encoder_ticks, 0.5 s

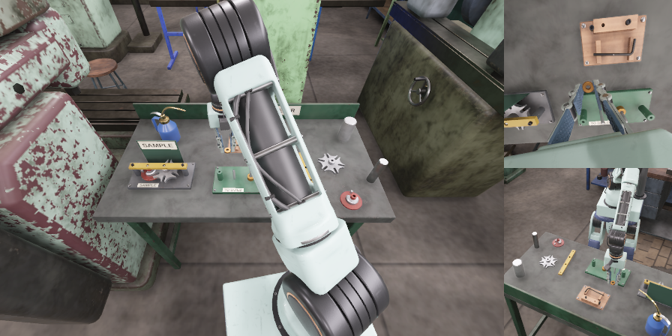R joints -24 45 -18 87 17 50 0, 582 113 78, 1 0 -100, 0 -100 0, 25. Torso joints 408. Base. Camera -5 122 678, 61 -11 -78, -17 -98 0
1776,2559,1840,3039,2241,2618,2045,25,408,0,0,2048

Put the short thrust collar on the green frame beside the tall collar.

1721,2396,1821,3284,2218,2538,2051,14,408,0,0,2048
